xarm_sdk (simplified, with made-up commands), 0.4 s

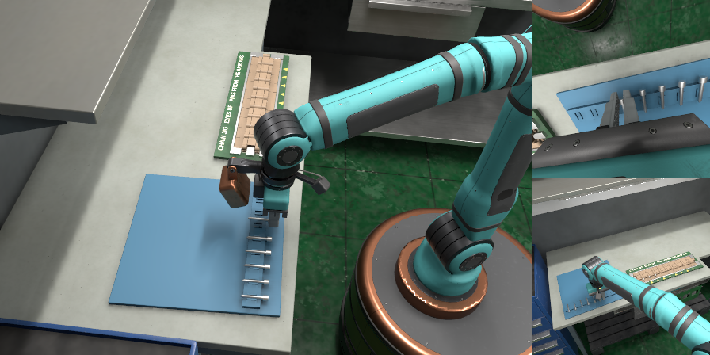R 588 137 40, 0 0 -100, 12 99 0, 9. Camera 684 813 896, -7 -68 -73, -100 6 5
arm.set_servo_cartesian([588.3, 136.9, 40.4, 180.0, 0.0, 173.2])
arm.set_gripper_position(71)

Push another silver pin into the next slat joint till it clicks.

arm.set_servo_cartesian([568.1, 41.3, 55.1, 180.0, -0.1, 172.7])
arm.set_gripper_position(1)
